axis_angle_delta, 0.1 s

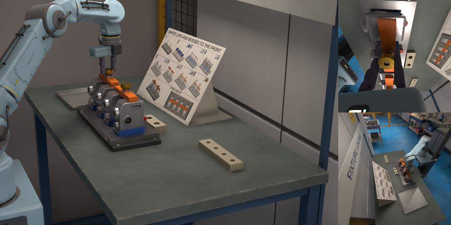R 561 429 187, 0 0 -100, 97 25 0, 32. Base. Camera -62 -1403 707, 40 86 -33, 91 -42 0

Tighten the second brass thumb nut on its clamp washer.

position: 0.2 -0.9 0.0; rotation: 0.00 0.00 -1.00 27.5; gripper: 0.1
